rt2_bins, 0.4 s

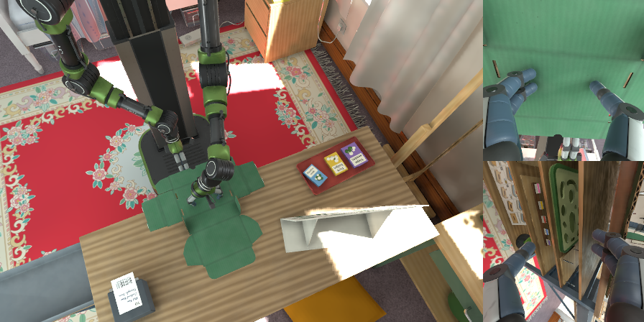R 373 -41 798, 82 0 -58, 58 0 82, 85, tips 0 -52 146, 12 50 147, -12 50 147. L 553 -6 879, 0 1 -100, -1 -100 -1, 80, tips 0 49 145, 12 -48 147, -12 -48 146. Base. Camera 1015 -72 2198, -38 18 -91, 39 92 1

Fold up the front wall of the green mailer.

0 127 125 158 128 128 128 83 128 128 128 128 128 128 128 128 128 128 128 128 128 128 128 94 128 128 128 128 128 128 128 128 128 128 128 128
